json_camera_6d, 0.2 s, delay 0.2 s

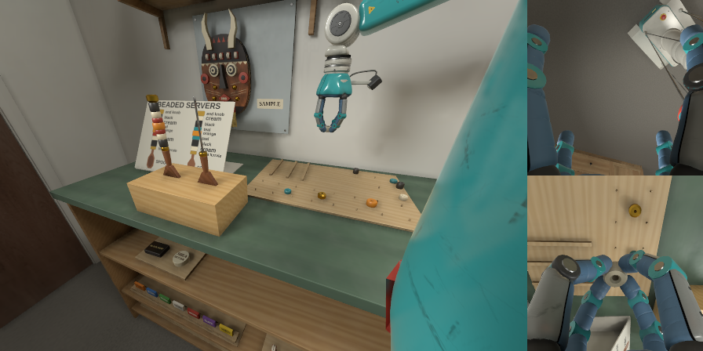R 177 -133 481, 1 90 44, -91 19 -37, 15, tips 0 -13 123, 14 0 123, 0 15 124, -15 0 123. L -390 -170 -41, 0 90 44, 66 -33 67, 126, tips 0 73 123, 73 0 123, 0 -73 123, -73 0 123. Base. Head -49 26. Camera 1103, 0 -90 -44
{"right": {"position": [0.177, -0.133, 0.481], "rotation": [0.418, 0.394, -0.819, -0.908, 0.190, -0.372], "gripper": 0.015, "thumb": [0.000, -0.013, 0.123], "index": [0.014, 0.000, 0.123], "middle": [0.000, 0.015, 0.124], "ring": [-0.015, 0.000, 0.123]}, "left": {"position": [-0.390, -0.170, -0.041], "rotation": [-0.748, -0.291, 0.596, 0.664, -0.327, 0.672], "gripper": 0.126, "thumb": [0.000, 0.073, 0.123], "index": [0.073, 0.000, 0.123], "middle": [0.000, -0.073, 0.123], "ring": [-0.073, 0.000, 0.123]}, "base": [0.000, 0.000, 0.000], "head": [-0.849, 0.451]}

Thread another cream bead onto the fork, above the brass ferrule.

{"right": {"position": [0.080, -0.172, 0.432], "rotation": [0.790, 0.259, -0.556, -0.613, 0.352, -0.707], "gripper": 0.001, "thumb": [0.000, -0.005, 0.119], "index": [0.002, 0.000, 0.117], "middle": [0.000, 0.002, 0.117], "ring": [-0.004, 0.000, 0.118]}, "left": {"position": [-0.390, -0.170, -0.041], "rotation": [-0.748, -0.291, 0.596, 0.664, -0.328, 0.672], "gripper": 0.126, "thumb": [0.000, 0.073, 0.123], "index": [0.073, 0.000, 0.123], "middle": [0.000, -0.073, 0.123], "ring": [-0.073, 0.000, 0.123]}, "base": [0.000, 0.000, 0.000], "head": [-0.849, 0.450]}
